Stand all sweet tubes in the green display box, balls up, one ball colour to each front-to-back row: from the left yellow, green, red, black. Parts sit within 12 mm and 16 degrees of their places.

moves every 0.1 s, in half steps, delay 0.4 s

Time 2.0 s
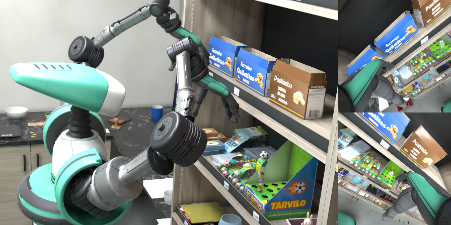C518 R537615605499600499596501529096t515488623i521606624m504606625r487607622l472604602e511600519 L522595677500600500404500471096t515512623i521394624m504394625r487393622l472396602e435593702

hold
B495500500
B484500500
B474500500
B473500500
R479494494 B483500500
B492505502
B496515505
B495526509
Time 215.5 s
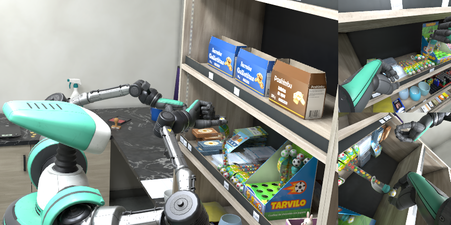C518 R548632652599503510490495599007t515531624i516561626m507544563r490543557l478542551e520660547 L522657699537580454407530478005t515463625i521443625m504443625r487443622l472440609e405655736

R516500419
R514500438
R512500456500502500500t500508498i501491497m500500499
R507500477t500505499i501494499m499500500
Rm500499502r500500501l501499501
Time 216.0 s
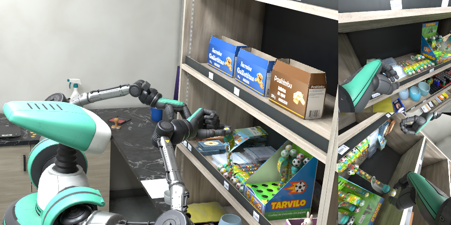C518 R551632629600504503497493600007t515531624i515561625m507545563r490543556l478542551e514663529 L523656699537580454407530478005t515463625i521443625m504443625r487443622l472440609e405656736

Rl501499502
Ri501494498r500499502
hold
hold
hold
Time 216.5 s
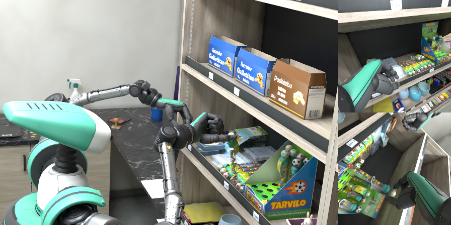C518 R553632621600504502498493600008t515530624i516561626m507544564r490543557l478541551e510667520 L522657699537580454407530478005t515463625i521443625m504443625r487443622l472440609e405656736

hold
hold
hold
hold
R497502499498500492500
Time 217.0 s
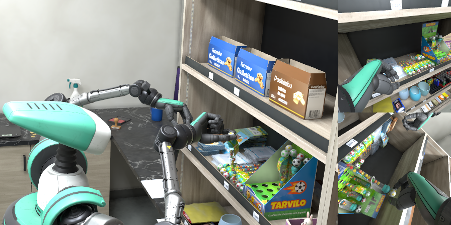C518 R553632621600504502498493600008t515530624i516561626m507544565r490542558l479541553e510667520 L522657699537580454407530478005t515463625i521443625m504443625r487443622l472440609e405656736

R497504499496500482500t501505499i501496499m500500502r500500501l500500501
R498506501494498474500i500496499
R504506503495498471500m499500502l500499501
R520506508496498478500r500500501
R539504512497500486500m500500501
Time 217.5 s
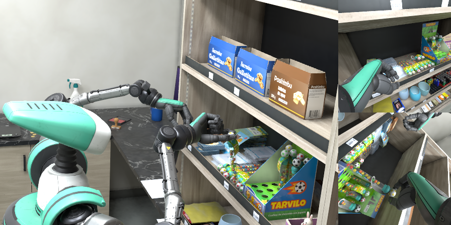C518 R553632621600500502498494600008t515530624i516561626m507544565r490542558l479541553e510667520 L522657699537580454407530478005t515463625i521443625m504443625r487443622l472440609e405655736

R557502517e512504516
R562500519e512498516
R563500520e517502521
R560500518e518506523
R552500515e516504523
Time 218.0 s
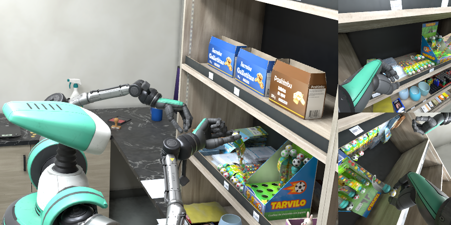C518 R558632623598482503496498600008t516530624i515562626m506544567r490542560l478540554e509671519 L522656699537580454407530478005t515463625i521443625m504443625r487443622l472440609e405656736

R541500511e511500514
R523500507
hold
hold
hold
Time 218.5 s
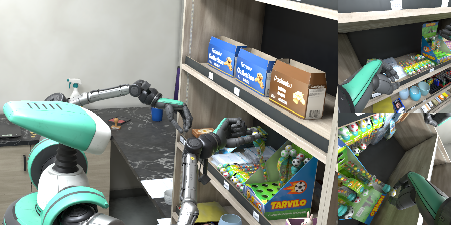C518 R573633627598482503496498600008t516530624i515562626m507544567r490542560l478540554e513671524 L522656699537580454407530478005t515463625i521443625m504443625r487443622l472440609e405655736

hold
hold
hold
Rt499504499l501500501
hold
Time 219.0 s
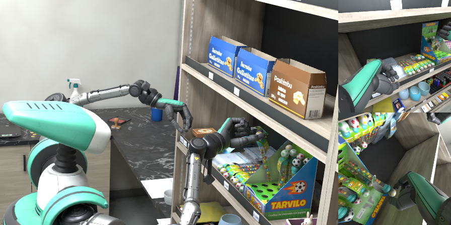C518 R575633628598482503496498600008t516530624i515562626m507544567r490542560l478540554e514671525 L522657699537580454407530478005t515463625i521443625m504443625r487443622l472440609e405655736

hold
hold
R502502495
R505504491
R505508491
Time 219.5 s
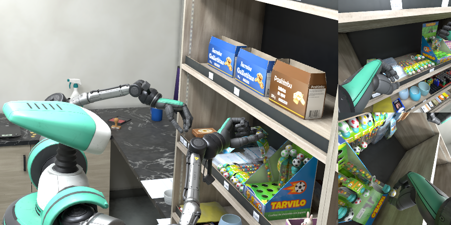C518 R575633628598482503496498600008t515530624i515562626m507544567r490542560l479540555e514671525 L522657699537580454407530478005t515463625i521443625m504443625r487443622l472440609e405655736

R505508496
R502510499
R500512500
R498514501
R500514500
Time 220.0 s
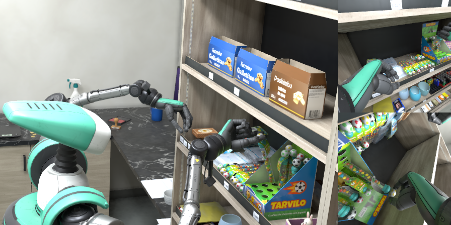C518 R576634626598482503496498600008t515530624i515562626m507544567r490542560l479540555e514672524 L522657699537580454407530478005t515463625i521443625m504443625r487443622l472440609e405655736

R499514498
R499514498
hold
R498502501
hold
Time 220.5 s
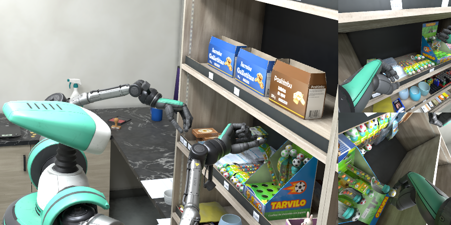C518 R576637627598482503496498600008t515530624i515562626m507544567r490542560l479540555e513674523 L522657699537580454407530478005t515463625i521443625m504443625r487443622l472440609e405655736

R500500500
hold
hold
hold
Rt501504499
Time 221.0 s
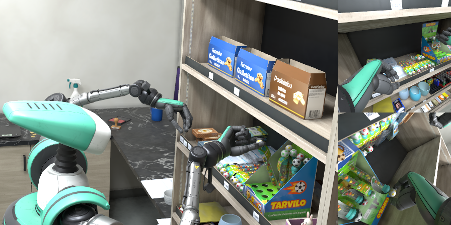C518 R576639627598482503496498600008t515530624i515562626m507544567r490542560l479540555e513675523 L522657699537580454407530478005t515463625i521443625m504443625r487443622l472440609e405655736

hold
hold
R508496503496498506500
R519494506494496514500
R529488510490494525500
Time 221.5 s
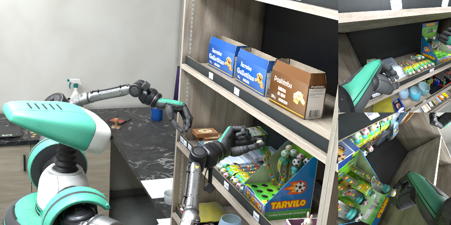C518 R576639626598482503496498600008t515530624i515562626m507544567r490542560l479540555e513675523 L522657699537580454407530478005t515463625i521443625m504443625r487443622l472440609e405655736

R540488514488492530500
R543492515487492533500
R543500515488492530500
R537512511491492527500
R531524509493494521500t500505499i501494499
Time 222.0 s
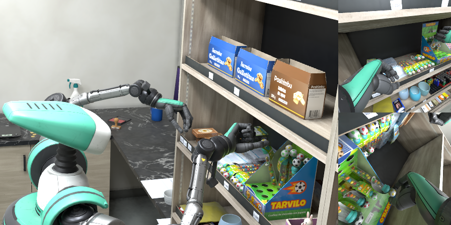C518 R580638628600494507493502600008t515530624i515562626m507544567r490542560l479540555e514671525 L522657699537580454407530478005t515463625i521443625m504443625r487443622l472440609e405655736

R521528506494498516500i501495499
R512522503496500511500t500504499
R505510502t500502499i500498499
Rt500499500i500501500
Rt500499500
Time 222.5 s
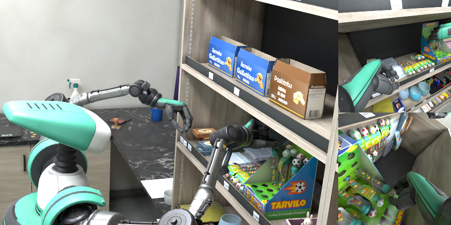C518 R590642632598518512486509599008t515530624i515561626m507544567r490542560l479540555e517665533 L522657699537580454407530478005t515463625i521443625m504443625r487443622l472440609e405655736

Rt500498500i500502500
Rt500498500i499503500
R500498500501500502500t500496500i499506500m500500501r500500501l500500501
Rt500498500m500500502r500500502l500500502
hold
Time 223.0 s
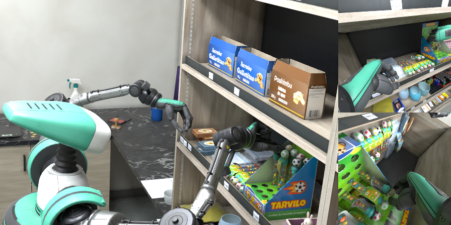C518 R591644632597521512486510599010t515529624i516563626m507544568r490542560l479540555e517665534 L522657699537580454407530478005t515463625i521443625m504443625r487443622l472440609e405655736

Ri500501499m499500502r500500502l500500502
Rm499500502r500500502l500500502
Rr500500502
R500496500m500500502
R500494500m500500502r500499501l500500501
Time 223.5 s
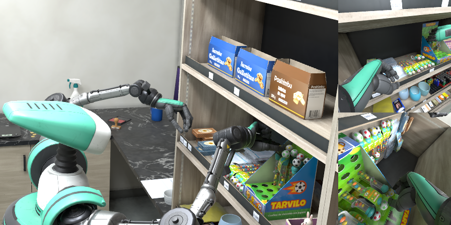C518 R591644632597522512486509599016t515526624i515568626m507544569r490542562l479540557e517665534 L522657699537580454407530478005t515463625i521443625m504443625r487443622l472440609e405655736

Rm500500502r500499501
Ri500499500m500500502
Rr500499501l501499501
hold
R497498499m500500501
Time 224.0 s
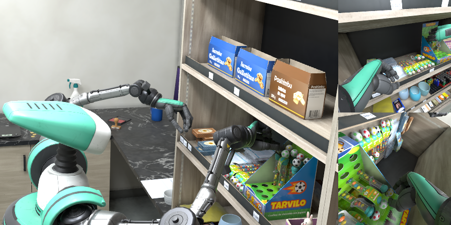C518 R591643632597522512486509599016t515526624i515569625m506544572r490541565l478540559e518665534 L522657699537580454407530478005t515463625i521443625m504443625r487443622l472440609e405655736

R488496499e494492492
R479494497
R467490496502498499500
R455486499503496501500t500498500i500502500
R445480506509492505500
R437482517512486510500
R427494533509484518500
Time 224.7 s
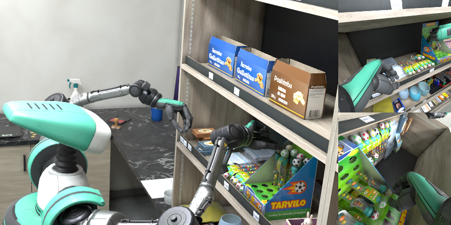C518 R588642632597522512486509599015t515526624i515568625m506544574r490540566l479539560e517664533 L522657699537580454407530478005t515463625i521443625m504443625r487443622l472440609e405655736

R429512546501486526500
R449526551497494530500
R480538550496504533500
R511548546495514531500e516484552
R531552541494522529500e514480556
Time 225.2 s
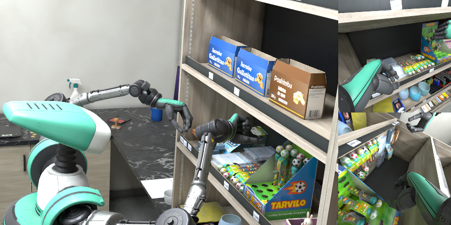C518 R573640636593529523476501597018t515524624i515570625m506544574r490540566l479539560e515663531 L522656699537580454407530478005t515463625i521443625m504443625r487443622l472440609e405655736

R539552539496524529500
R537552535497522526500
R535554525498516519500
R532550516497510512500
R525540506
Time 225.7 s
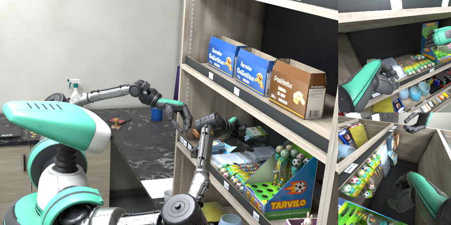C518 R571652648583554513485500599018t515524624i515570625m506544574r490540566l479539560e519660542 L522657699537580454407530478005t515463625i521443625m504443625r487443622l472440609e405655736

R516528501500502500500
R508516498
hold
hold
hold
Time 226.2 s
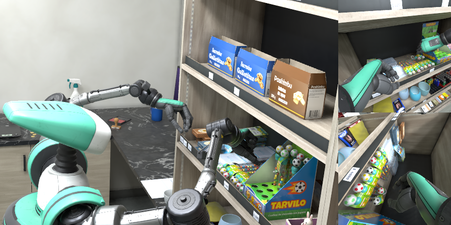C518 R579664652576564503495500600018t515524624i515570625m506544574r490540566l479539560e522661552 L522657699537580454407530478005t515463625i521443625m504443625r487443622l472440609e405655736

R501506502500490500500
R504512503501480497500
R506520504501472497500
R507522505501470497500
R505524506501472497500
R504524505501476497500
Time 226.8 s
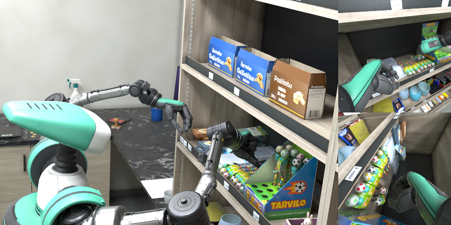C518 R579666653577564505493500600018t515524624i515570625m506544574r490540566l479539560e522662551 L522657699537580454407530478005t515463625i521443625m504443625r487443622l472440609e405655736

R504520503
R504518503
R500510509
R497504512
R494500516e502488513
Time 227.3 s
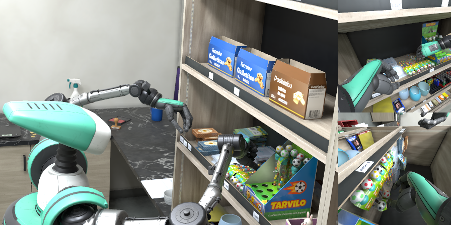C518 R581671655575562523470500596018t515524624i515570625m506544574r490540566l479539560e523669549 L522657699537580454407530478005t515463625i521443625m504443625r487443622l472440609e405655736

R496500515
R499502507
R505508496
R507512492
R508514494
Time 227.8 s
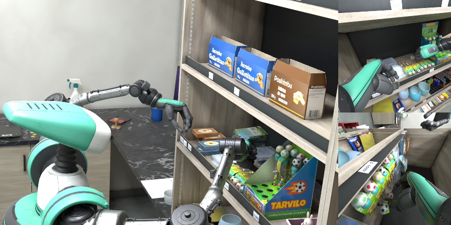C518 R581674657575562525469500595018t515523624i515570625m506544574r490540566l479539560e524670550 L522657699537580454407530478005t515463625i521443625m504443625r487443622l472440609e405655736

hold
hold
hold
Rt500505500i500496500
hold
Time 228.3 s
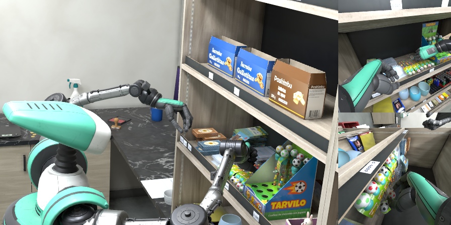C518 R582676657575562525469500595018t515523624i515570625m506544574r490540566l479539560e524670550 L522657699537580454407530478005t515463625i521443625m504443625r487443622l472440609e405655736

hold
R500500500t500504500i500496500
Rt500504500i500496500
Rt500499500i500498500
Rt500500499i500500499m500500499l500500499
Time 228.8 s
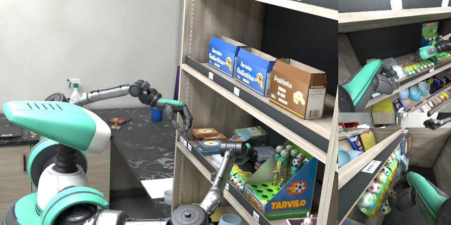C518 R582677657575562525469500595014t515527624i515567625m506544574r490540566l479539560e524671549 L522657699537580454407530478005t515463625i521443625m504443625r487443622l472440609e405655736

Rr500500499
Rt500503500i500499500m500500498
Rl500500499
hold
Rr500500499
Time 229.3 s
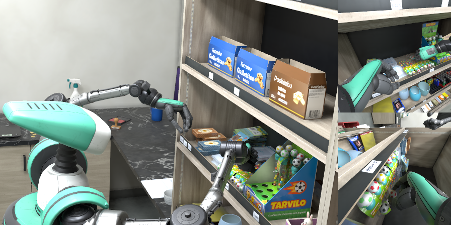C518 R582677657575562525469500595012t515528624i515565625m506544574r490540566l479539560e524671550 L522657699537580454407530478005t515463625i521443625m504443625r487443622l472440609e405655736

hold
hold
hold
Rt500501500i500499500
Rt500499500i500499500
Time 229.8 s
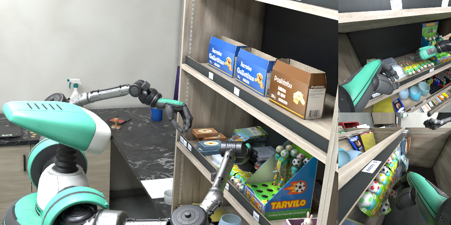C518 R582677657575562525469500595011t515529625i515566626m506544572r490540565l479539558e524671550 L522657699537580454407530478005t515463625i521443625m504443625r487443622l472440609e405655736

Ri500501500
Rt500498500i500502500
Rt500498500i500503500
Rt500496500i500503500
Rt500497500m500500501r500500501l500500501
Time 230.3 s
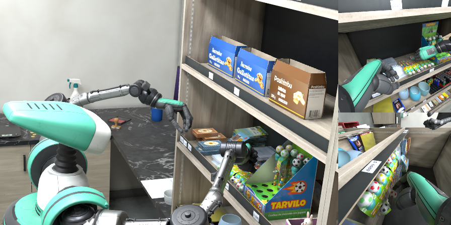C518 R582677657575562525469500595011t515528625i515566626m506544572r490540564l479539558e524671550 L522657699537580454407530478005t515463625i521443625m504443625r487443622l472440609e405655736

hold
Rm500500502
Rr500500501
R502498499
hold
